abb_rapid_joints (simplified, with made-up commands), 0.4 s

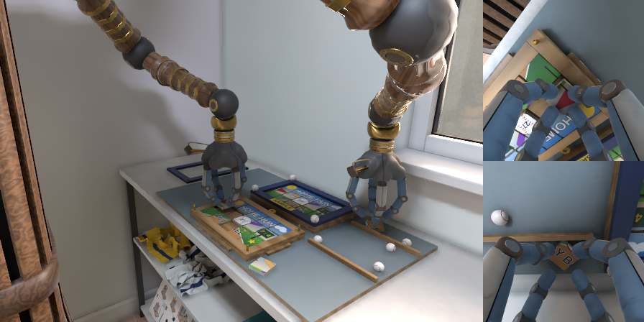R joints 34 64 -106 67 68 -65 -2, 752 -218 62, 3 -1 -100, 73 69 2, 42, tips 0 -31 179, 31 0 178, 0 31 179, -31 0 179. L joints 45 58 -123 111 47 -76 -10, 463 97 63, 0 0 -100, 1 100 0, 27, tips 0 23 178, 25 1 179, 0 -24 178, -25 0 179. Torso joints 535. Base. Camera -50 -713 488, 55 78 -31, 82 -58 0
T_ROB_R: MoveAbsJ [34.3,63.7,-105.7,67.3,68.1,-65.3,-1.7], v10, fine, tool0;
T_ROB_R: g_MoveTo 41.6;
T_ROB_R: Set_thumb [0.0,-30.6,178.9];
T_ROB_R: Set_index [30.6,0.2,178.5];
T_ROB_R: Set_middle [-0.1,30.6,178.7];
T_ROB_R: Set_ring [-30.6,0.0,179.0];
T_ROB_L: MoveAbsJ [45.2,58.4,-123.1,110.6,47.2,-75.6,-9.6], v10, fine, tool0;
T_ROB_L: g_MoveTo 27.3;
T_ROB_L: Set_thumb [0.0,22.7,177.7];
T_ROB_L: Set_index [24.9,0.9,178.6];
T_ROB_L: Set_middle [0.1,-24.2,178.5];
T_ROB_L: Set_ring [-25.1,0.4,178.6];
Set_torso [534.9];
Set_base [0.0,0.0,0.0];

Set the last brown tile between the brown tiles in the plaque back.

T_ROB_R: MoveAbsJ [32.8,62.6,-105.2,63.8,68.3,-64.2,-3.5], v40, fine, tool0;
T_ROB_R: Set_index [30.2,0.4,178.6];
T_ROB_R: Set_middle [-0.1,30.7,178.7];
T_ROB_R: Set_ring [-30.7,-0.1,178.9];
T_ROB_L: MoveAbsJ [45.1,57.8,-123.6,109.5,46.7,-74.9,-9.8], v30, fine, tool0;
T_ROB_L: g_MoveTo 12.7;
T_ROB_L: Set_thumb [0.0,2.0,165.6];
T_ROB_L: Set_index [-7.4,0.0,158.3];
T_ROB_L: Set_middle [0.1,6.8,158.9];
T_ROB_L: Set_ring [7.4,0.0,158.3];
Set_base [0.1,0.1,0.0];
